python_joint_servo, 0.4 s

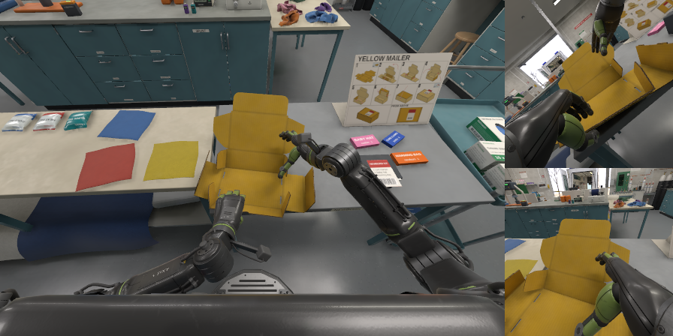R joints 22 34 -32 115 33 -59 64, 496 -89 940, 11 63 -77, 99 -13 3, 96, tips 15 -36 106, 21 130 107, 4 130 108, -13 131 105, -30 123 86. L joints 4 27 -64 131 -37 -77 61, 338 40 868, 39 -6 -92, -91 12 -39, 31, tips 15 -24 124, 21 -69 125, 4 -71 125, -13 -71 122, -27 -72 109. Torso joints 470. Base. Head 0 54. Camera 94 -1 1429, 59 0 -81, 0 -100 0
right.servo_j([0.383, 0.592, -0.557, 2.002, 0.577, -1.021, 1.122])
right.gripper.move(0.096)
right.move_thumb(0.015, -0.036, 0.106)
right.move_index(0.021, 0.130, 0.107)
right.move_middle(0.004, 0.130, 0.108)
right.move_ring(-0.013, 0.131, 0.105)
right.move_little(-0.030, 0.123, 0.086)
left.servo_j([0.071, 0.466, -1.112, 2.278, -0.637, -1.342, 1.071])
left.gripper.move(0.031)
left.move_thumb(0.015, -0.024, 0.124)
left.move_index(0.021, -0.069, 0.125)
left.move_middle(0.004, -0.071, 0.125)
left.move_ring(-0.013, -0.071, 0.122)
left.move_little(-0.027, -0.072, 0.109)
torso.move(0.470)
base.move(0.000, 0.000, 0.000)
head.move(-0.001, 0.944)

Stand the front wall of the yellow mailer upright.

right.servo_j([0.382, 0.592, -0.557, 2.002, 0.576, -1.019, 1.122])
right.move_thumb(0.014, -0.037, 0.106)
right.move_ring(-0.013, 0.131, 0.104)
right.move_little(-0.031, 0.125, 0.083)
left.servo_j([0.089, 0.464, -1.103, 2.202, -0.624, -1.284, 1.108])
left.gripper.move(0.030)
left.move_thumb(0.015, -0.024, 0.125)
left.move_index(0.021, -0.068, 0.125)
left.move_ring(-0.013, -0.070, 0.122)
